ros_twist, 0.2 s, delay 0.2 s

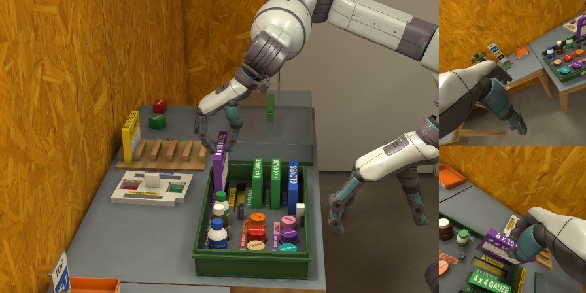R 793 -19 173, -2 -1 -100, 99 -15 -2, 16, tips 22 39 153, 30 75 154, 6 75 155. L 544 500 272, 0 0 -100, -100 0 0, 119, tips 21 14 152, 30 -130 154, 6 -130 154. Base. Camera 848 1505 913, -3 -90 -44, -100 5 -2

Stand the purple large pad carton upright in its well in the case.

right_twist: {linear: {x: 0.001, y: 0.000, z: -0.033}, angular: {x: 0.00, y: 0.00, z: 0.00}}
right_gripper: {position: 0.001}
right_thumb: {thumb_x: 0.000, thumb_y: 0.000, thumb_z: 0.000}
right_index: {index_x: 0.000, index_y: 0.000, index_z: 0.000}
right_middle: {middle_x: 0.000, middle_y: 0.000, middle_z: 0.000}
left_twist: {linear: {x: 0.000, y: 0.000, z: 0.000}, angular: {x: 0.00, y: 0.00, z: 0.00}}
left_gripper: {position: 0.119}
left_thumb: {thumb_x: 0.000, thumb_y: 0.000, thumb_z: 0.000}
left_index: {index_x: 0.000, index_y: 0.000, index_z: 0.000}
left_middle: {middle_x: 0.000, middle_y: 0.000, middle_z: 0.000}
cmd_vel: {linear: {x: 0.000, y: 0.000}, angular: {z: 0.00}}
